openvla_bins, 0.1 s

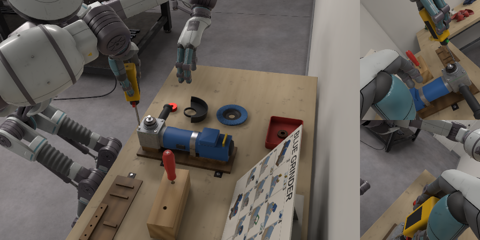R -146 -104 978, 10 77 63, 13 -64 76, 35, tips 13 29 153, 34 82 154, 9 87 154. L 30 -160 1099, 3 87 49, 28 -48 83, 86, tips 21 -5 154, 34 -111 155, 9 -111 155. Base. Camera 817, -9 -76 -65

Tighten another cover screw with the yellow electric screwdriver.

128 128 128 128 128 128 42 128 128 128 128 128 128 128 128 128 128 128 128 128 128 128 183 128 128 128 128 128 128 128 128 128 128 128 128
